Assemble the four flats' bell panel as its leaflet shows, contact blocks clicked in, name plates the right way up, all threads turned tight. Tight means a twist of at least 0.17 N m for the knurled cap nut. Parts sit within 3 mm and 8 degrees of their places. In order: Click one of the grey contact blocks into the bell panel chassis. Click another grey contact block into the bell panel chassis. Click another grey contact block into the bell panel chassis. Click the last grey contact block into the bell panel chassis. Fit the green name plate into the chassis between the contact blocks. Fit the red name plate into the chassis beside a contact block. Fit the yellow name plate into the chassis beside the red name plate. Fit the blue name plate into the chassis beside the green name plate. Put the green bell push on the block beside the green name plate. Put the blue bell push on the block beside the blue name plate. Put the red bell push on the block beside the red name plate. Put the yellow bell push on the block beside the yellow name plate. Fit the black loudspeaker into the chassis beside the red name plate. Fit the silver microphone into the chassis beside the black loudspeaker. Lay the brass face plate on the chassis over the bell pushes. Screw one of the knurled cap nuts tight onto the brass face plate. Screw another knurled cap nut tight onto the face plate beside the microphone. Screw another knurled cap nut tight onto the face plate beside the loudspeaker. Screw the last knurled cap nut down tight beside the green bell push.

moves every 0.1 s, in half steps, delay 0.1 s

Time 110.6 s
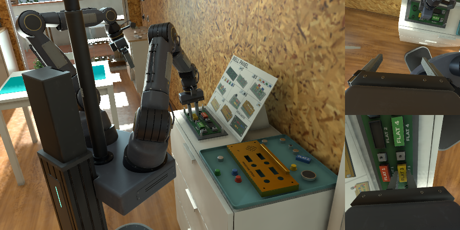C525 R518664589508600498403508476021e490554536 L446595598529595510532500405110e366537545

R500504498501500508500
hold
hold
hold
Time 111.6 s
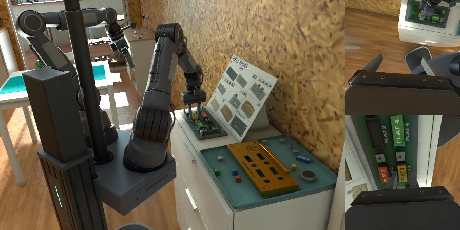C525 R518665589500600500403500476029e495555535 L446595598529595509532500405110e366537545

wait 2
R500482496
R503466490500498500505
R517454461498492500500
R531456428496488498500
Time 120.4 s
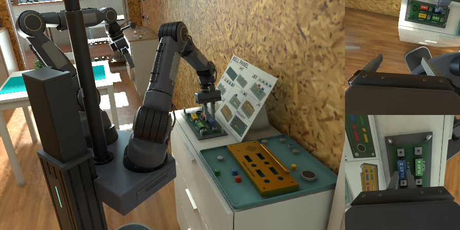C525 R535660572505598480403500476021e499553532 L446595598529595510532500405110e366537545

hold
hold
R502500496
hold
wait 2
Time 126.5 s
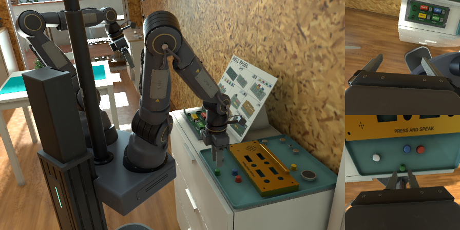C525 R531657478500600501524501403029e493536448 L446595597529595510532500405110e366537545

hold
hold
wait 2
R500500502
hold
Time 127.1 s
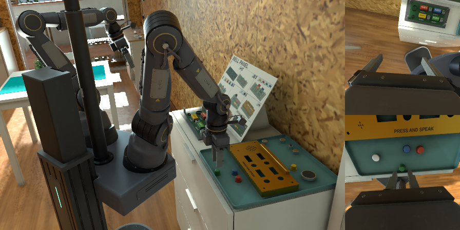C525 R531657477500600500524500403029e493536449 L446595597529595510532500405110e366537545

hold
hold
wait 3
R498510500
R498524500
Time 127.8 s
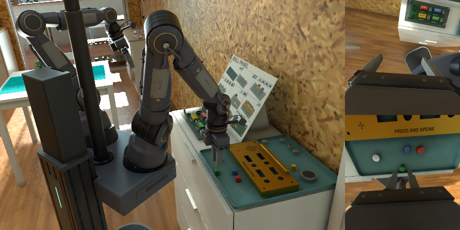C525 R531657478500600500524500403029e493536449 L446595597529595510532500405110e366537545

R500536500
R500540500
R500534500
R500522498
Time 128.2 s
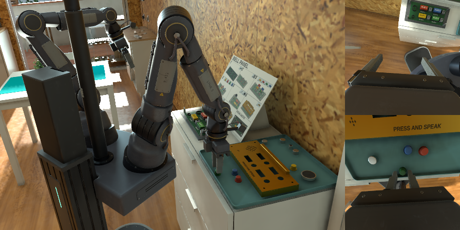C525 R531664478500600500524500403029e501534461 L446595598529595510532500405110e366537545

R500510498
hold
hold
R498498500500500500471
hold
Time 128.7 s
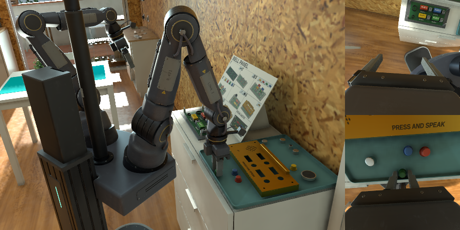C525 R531667478500600500524500403029e505535467 L446595598529595510532500405110e366537545

hold
hold
hold
hold
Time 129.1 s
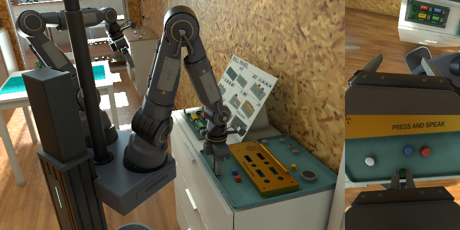C525 R531666478500600500524500403016e505535467 L446595598529595510532500405110e366537545

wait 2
R500484502
R499466510
R497452536
R495450568
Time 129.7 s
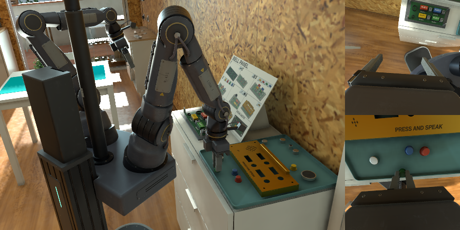C525 R531662479500600500524500403016e501534461 L446595598529595510532500405110e366537545

R493458594
R492472608
R492484614
R492490618
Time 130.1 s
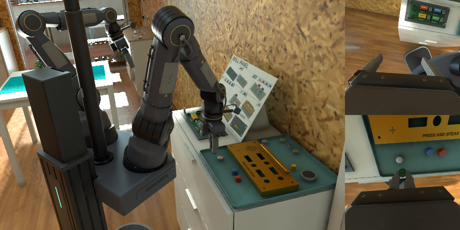C525 R530655499500600499524499403016e499534459 L446595597529595510532500405110e366537545

R490496618502502502500
R492500616
R492502614
R492502616
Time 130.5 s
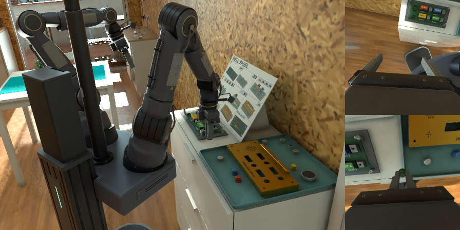C525 R528654522500600499524499403016e503533479 L446595598529595510532500405110e366537545

R492504616
R494506612
R495510598
R495512576
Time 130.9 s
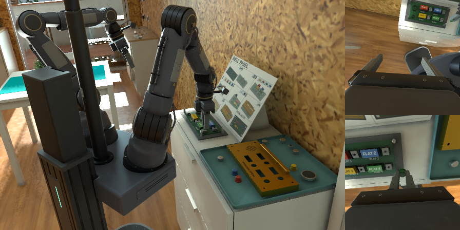C525 R527655546500600499524499403016e504536498 L446595598529595510532500405110e366537545

R497514548
R498514526
R499510508
hold
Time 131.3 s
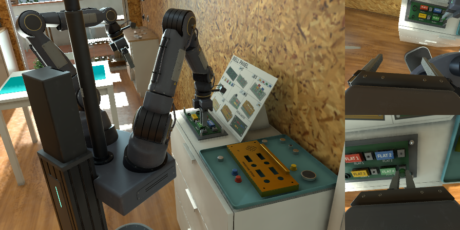C525 R526658555499600500524500403016e504540508 L446595598529595510532500405110e366537545

hold
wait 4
R500498496
hold
hold
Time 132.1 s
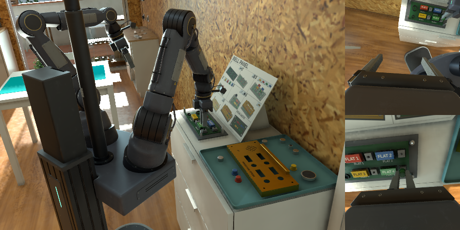C525 R526658555499600500524500403016e504540508 L446595598529595510532500405110e366537545

hold
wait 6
R498508496
R496516496
R498516496500500498500
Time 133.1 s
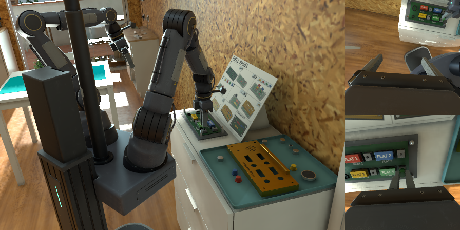C525 R526659554499600500524500403016e505540509 L446595598529595510532500405110e366537545

R500510498
R500508498
R498508498
R498506498
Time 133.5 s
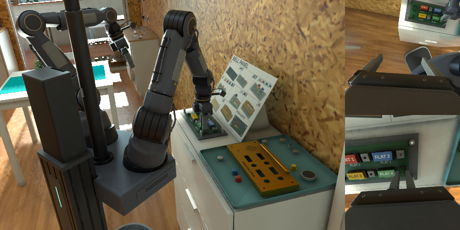C525 R526662554500600500524500403016e505541510 L446595598529595510532500405110e366537545

hold
hold
R500500498500500500510
R500498498500500500509
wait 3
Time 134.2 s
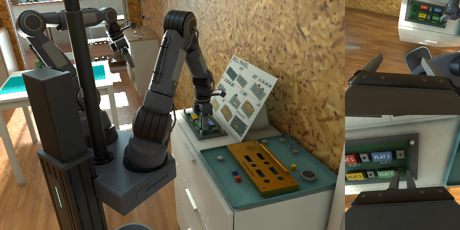C525 R526662554500600500524500403025e505542511 L446595598529595510532500405110e366537545

hold
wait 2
R498484496
R501468486500500500504
R511464453
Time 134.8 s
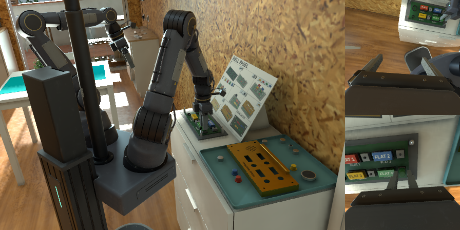C525 R526660554500600500524500403025e505541510 L446595598529595510532500405110e366537545

R520468417
R526478394
R528486388
R530494388
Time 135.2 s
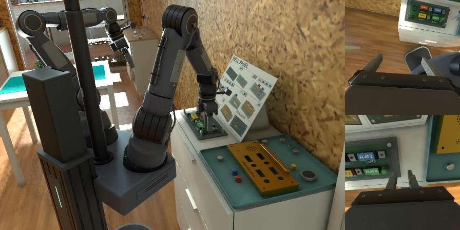C525 R530654537500600500524500403029e505536496 L446595598529595509532500405110e366537545

R530496386500500500500
R528498388
R526498388
R528500384
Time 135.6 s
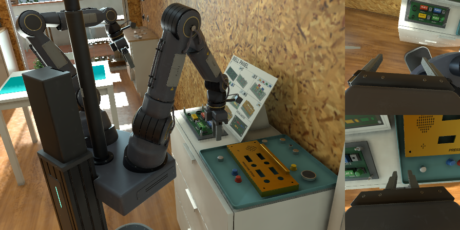C525 R536654514500600501524501403029e505534479 L446595598529595509532500405110e366537545

R528502388
R530502386
R528504390
R525506402
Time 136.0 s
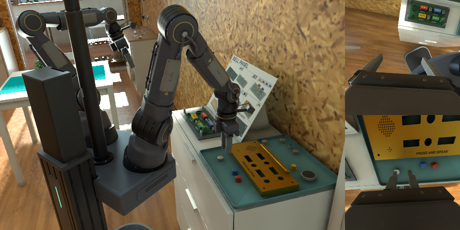C525 R542654491500600501524501403029e502534465 L446595598529595509532500405110e366537545

R520508423
R514510447
R508510471
R503508488
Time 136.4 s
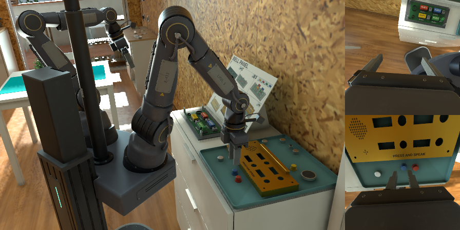C525 R546656477500600501524501403029e502535461 L446595597529595510532500405110e366537545

hold
hold
R500498500
hold
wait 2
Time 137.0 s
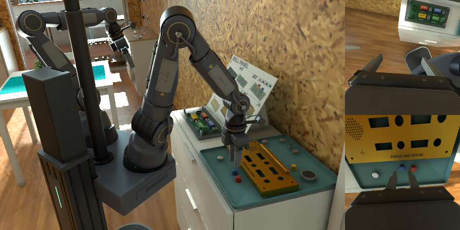C525 R546657476500600500524500403029e503535463 L446595597529595510532500405110e366537545

hold
hold
hold
R498500502
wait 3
R500510502500498500500
R500522502
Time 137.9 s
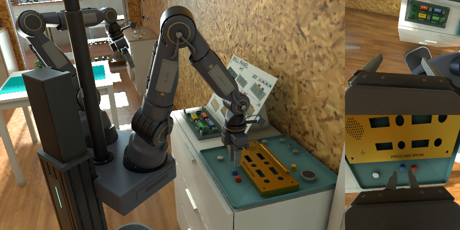C525 R546657477500600500524500403029e503535463 L446595597529595510532500405110e366537545

R498536502
R498540500
R498534500
R498522500
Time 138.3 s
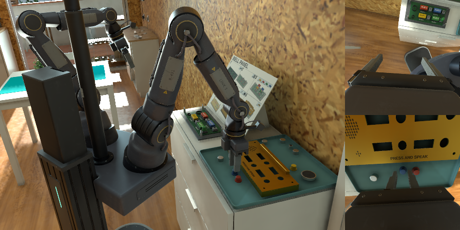C525 R546663477500600500525500403029e509536470 L446595598529595510532500405110e366537545

R498510500
hold
hold
R500498500500500500471
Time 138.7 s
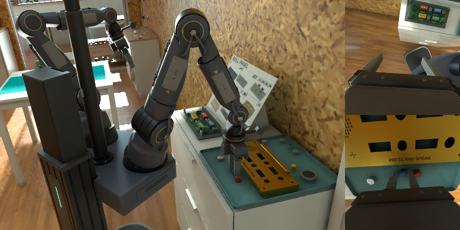C525 R546667477500600500525500403029e513537472 L446595598529595510532500405110e366537545

hold
hold
hold
hold
hold
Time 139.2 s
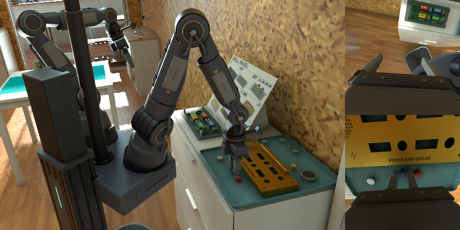C525 R546667477500600500525500403017e513537472 L446595598529595510532500405110e366537545

hold
hold
R498482502
R497464510
R495450540
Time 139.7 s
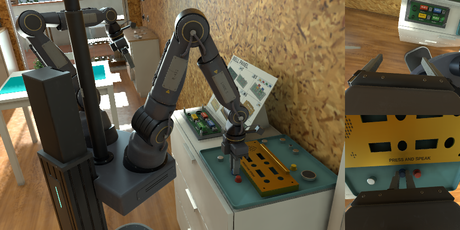C525 R546666477500600500524500403016e511537471 L446595598529595510532500405110e366537545

R491448574
R489460599e481492511
R488472613
R487484619
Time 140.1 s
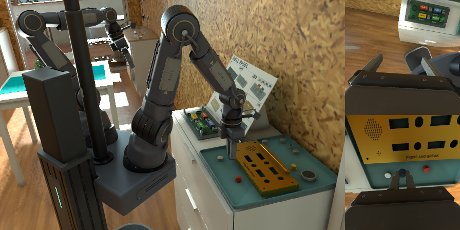C525 R545656490500600500525500403016e504534468 L446595597529595510532500405110e366537545

R488492617
R488496617
R487498619502502500500
R488500617
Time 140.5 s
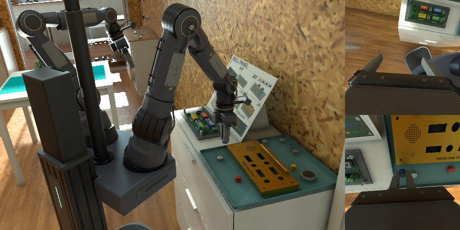C525 R542654515500600499524499403016e506534482 L446595598529595510532500405110e366537545

R488502617
R488502615
R488504611
R491508600
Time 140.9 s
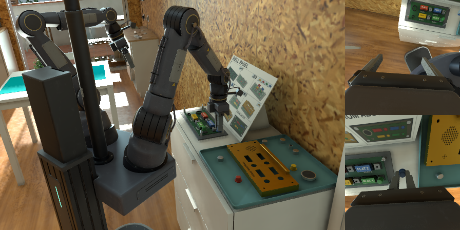C525 R540654539500600500524500403016e506537499 L446595598529595510532500405110e366537545

R492512582
R494514554
R496514526
R497508508
